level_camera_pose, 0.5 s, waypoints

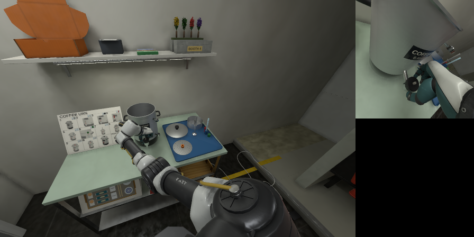R -217 608 595, -1 100 1, 46 -1 89, 28, tips 16 17 124, 15 76 126, 6 45 69, -10 41 63, -22 40 57. Base. Head -46 35. Camera 747, 1 58 82, 100 -1 0
R446652399499600501546499589028t500500500i500500500m500500500r500500500l500500500 B500500500 E500500

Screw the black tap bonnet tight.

R446652399499600501546499589008t483515500i517485499l501500500 E501500
